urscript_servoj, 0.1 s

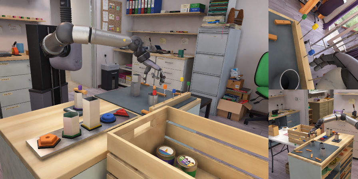R joints 114 39 61 76 -82 -47 22, 642 -152 123, -1 0 -100, 97 26 -1, 62, tips 13 2 105, 20 77 105, 5 76 105, -8 34 55. Torso joints 736. Base. Camera 810 -1016 340, -28 92 -28, 95 30 5
servoj([1.9844, 0.6858, 1.0733, 1.3342, -1.4351, -0.8273, 0.3822])
rq_move(58)
set_thumb([0.013, 0.002, 0.105])
set_index([0.020, 0.077, 0.105])
set_middle([0.005, 0.076, 0.105])
set_ring([-0.008, 0.034, 0.055])
set_torso([0.736])
set_base([0.000, 0.000, 0.0000])

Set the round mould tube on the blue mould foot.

servoj([1.9237, 0.6590, 1.0520, 1.3266, -1.4683, -0.7497, 0.4051])
rq_move(59)
set_thumb([0.013, 0.002, 0.104])
set_base([0.000, 0.000, 0.0002])
